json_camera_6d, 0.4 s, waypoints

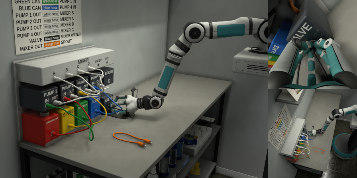R -119 99 1728, -95 13 28, 14 99 0, 10, tips 0 -11 144, 14 0 145, 7 13 147, -11 8 146, -10 -4 145. Base. Camera 641, 3 -96 -29
{"arm": {"position": [-0.119, 0.099, 1.728], "rotation": [0.273, -0.037, 0.961, 0.137, 0.991, -0.001], "gripper": 0.010, "thumb": [0.000, -0.011, 0.144], "index": [0.014, 0.000, 0.145], "middle": [0.007, 0.013, 0.147], "ring": [-0.011, 0.008, 0.146], "little": [-0.010, -0.004, 0.145]}, "base": [0.000, 0.000, 0.000]}

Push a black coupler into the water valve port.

{"arm": {"position": [-0.129, 0.099, 1.733], "rotation": [0.296, 0.008, 0.955, 0.187, 0.980, -0.066], "gripper": 0.020, "thumb": [0.000, 0.011, 0.128], "index": [-0.018, 0.006, 0.118], "middle": [-0.012, -0.017, 0.118], "ring": [0.013, -0.018, 0.117], "little": [0.022, 0.007, 0.116]}, "base": [0.000, 0.000, 0.000]}
